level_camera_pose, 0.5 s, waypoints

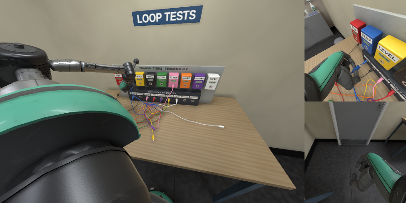R 563 382 -172, 13 89 44, 80 17 -58, 10, tips 18 29 106, 18 65 108, 7 43 74, -10 40 66, -22 39 59. L -162 382 602, 27 91 30, 90 -13 -42, 1, tips 19 -34 106, 19 -56 108, 6 -45 63, -10 -43 56, -22 -42 50. Base. Head 51 37. Camera 559, -4 64 77, 100 6 0
R641595207513589544580517442010t500500500i500500500m500500500r500500500l500500500 L460595400527591530590487458001t500500500i500500500m500500500r500500500l500500500 B500500500 E500500

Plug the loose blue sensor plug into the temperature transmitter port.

R641595207513589544580517442011 L450595414521591537597487478000t500486493i503513491
